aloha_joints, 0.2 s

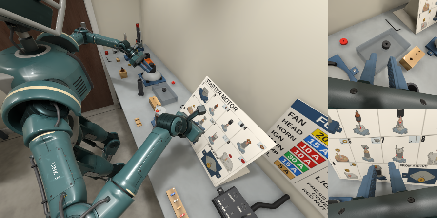R joints 48 76 -46 116 -119 50 29, 533 -331 198, 75 19 -64, 24 -97 -1, 24. L joints 59 75 -68 118 -95 32 -7, 492 213 163, 57 -59 -57, -72 -69 -1, 22. Torso joints 411. Base. Camera 252 -613 673, 28 64 -71, 93 -37 3
[1.034, 1.302, -1.186, 2.066, -1.667, 0.561, -0.114, 0.20, 0.832, 1.333, -0.795, 2.026, -2.069, 0.879, 0.501, 0.22, 0.411, 0.000, 0.000, 0.000]

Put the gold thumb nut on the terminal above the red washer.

[1.034, 1.302, -1.186, 2.067, -1.669, 0.562, -0.112, 0.20, 0.831, 1.334, -0.795, 2.026, -2.068, 0.877, 0.501, 0.22, 0.411, 0.000, 0.000, 0.000]
